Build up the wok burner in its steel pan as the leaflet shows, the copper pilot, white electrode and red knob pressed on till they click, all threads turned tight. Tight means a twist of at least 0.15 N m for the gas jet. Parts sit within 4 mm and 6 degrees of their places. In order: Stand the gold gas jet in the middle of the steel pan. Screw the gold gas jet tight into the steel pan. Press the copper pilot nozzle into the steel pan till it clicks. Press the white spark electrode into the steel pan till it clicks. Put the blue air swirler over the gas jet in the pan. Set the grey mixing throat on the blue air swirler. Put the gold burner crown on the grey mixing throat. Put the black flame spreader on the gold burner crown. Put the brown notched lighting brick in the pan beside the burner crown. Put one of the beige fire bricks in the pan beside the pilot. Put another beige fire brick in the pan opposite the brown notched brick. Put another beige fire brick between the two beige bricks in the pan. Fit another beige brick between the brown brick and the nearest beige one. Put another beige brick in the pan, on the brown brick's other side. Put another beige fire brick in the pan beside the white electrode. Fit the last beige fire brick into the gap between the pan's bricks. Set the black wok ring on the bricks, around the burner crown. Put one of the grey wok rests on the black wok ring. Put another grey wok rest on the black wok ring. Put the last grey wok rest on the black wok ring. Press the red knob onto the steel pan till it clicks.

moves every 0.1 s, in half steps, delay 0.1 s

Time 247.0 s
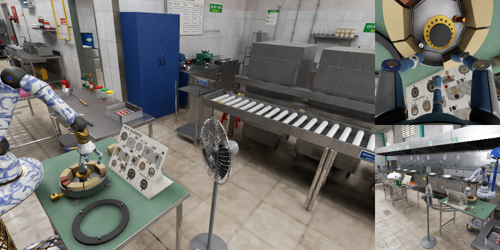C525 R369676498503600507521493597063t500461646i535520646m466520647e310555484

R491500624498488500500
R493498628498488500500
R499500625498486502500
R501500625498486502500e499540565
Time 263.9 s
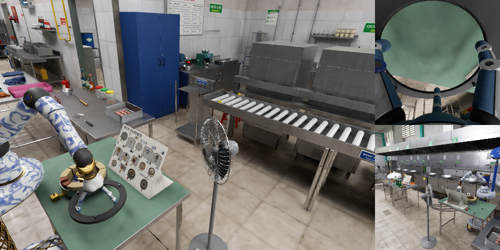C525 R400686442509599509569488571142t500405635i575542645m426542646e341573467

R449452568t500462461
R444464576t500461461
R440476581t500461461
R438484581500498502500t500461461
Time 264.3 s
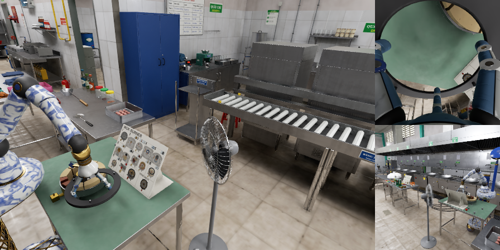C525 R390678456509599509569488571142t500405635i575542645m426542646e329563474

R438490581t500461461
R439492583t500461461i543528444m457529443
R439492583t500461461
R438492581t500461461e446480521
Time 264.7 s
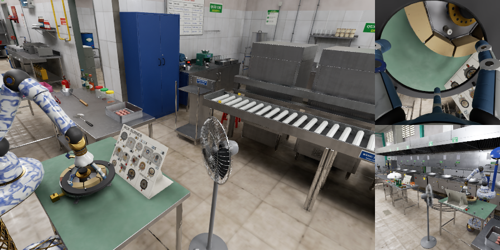C525 R377678474509599508569488571142t500405635i575542645m426542646e317557478

R440492577t500461461e448484519
R447492572t500461461
R454496563t500461461
R464506547t500461461
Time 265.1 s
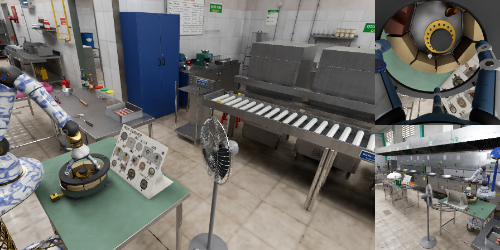C525 R365678490509599508569488571142t500405635i575542645m426542646e307554483

R472518534t500461461i543528444m457530443
R483526521t500461461i543529444
R491526509t500461461
R496518501500498500500t500461461
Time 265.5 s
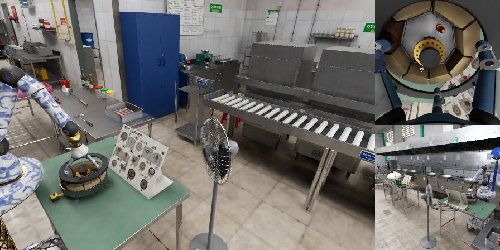C525 R360684496508599508569488572142t500405635i575542645m426542646e306555486

R500506498t500461461
Rt500461461
Rt500461461
Rt500461461
Rt500461461
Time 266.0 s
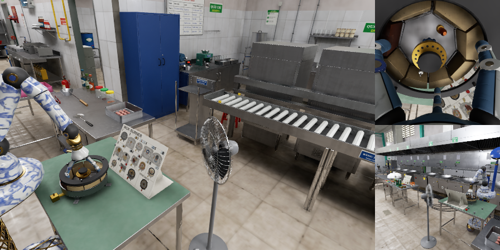C525 R360687496508599508568488572142t500405635i575542645m426542646e309556487

Rt500461461
Rt500461461
Rt500461461
Rt500461461
Rt500461461
R498492498t500461461i542529444m457530443
R495494497t500461461m457530443
R491496493498498500500t500461461
R488500489t500461461
R486502488498496502500t500461461
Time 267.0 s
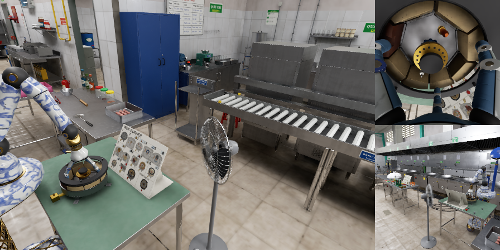C525 R359687496508599508568488573142t500405635i575543645m426542646e309556487

R491506491t500461461
R497506496t500461461
R500508502t500461461
R500504500t500461461
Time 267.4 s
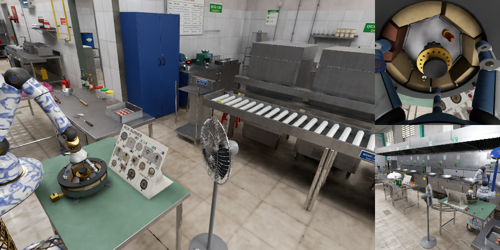C525 R358690494508599507567489574142t500406635i574543645m426542645e311557487

R500504500500500502500t500461461
Rt500461461
Rt500461461
Rt500461461
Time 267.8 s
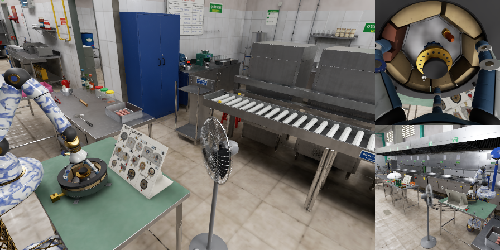C525 R358690494509599507567489574142t500405635i575543645m426542645e311557487

Rt500461461
Rt500461461
Rt500468474i534525464m467526464
R500502500499500504500t500488495i501503497m499504497
R500498500497500508500t500499502i496498500m504499500
R500496500495500511500t500507506i494497501m506498501
R498494498493500509500t500513509i498499502m501499502
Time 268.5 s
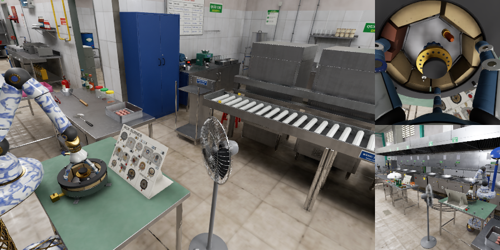C525 R358690494507600506567491574142t500403637i574543644m427543645e311558488

R498490498491500509500t500514508i496497502m503497501
R498492498491500509500t500507503i486491505m514491504
R500486500t500517504i467481505m533481505
R500476500t500499500i502501499m498501499
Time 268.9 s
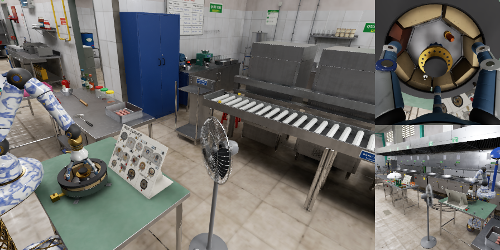C525 R357688494501600501567499574141t500418646i567538647m434538647e310559492

R498472500t500499500
R500472498
R500480500
hold
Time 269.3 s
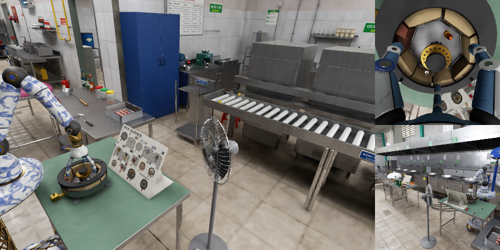C525 R357683494500600500567500574138t500421647i566538647m434538647e306556490

hold
hold
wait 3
Rm499501500
Rt500499500i501501500m498501500
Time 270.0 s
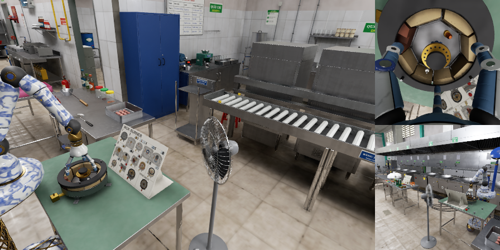C525 R357682494500600500567500574142t500420647i569540646m431540646e305556490

Rt500498500i502502500m497501500
Rt500498500i502501500m498501500
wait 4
R500498500500512500500
R500498500500524500500
R498498498500536500500
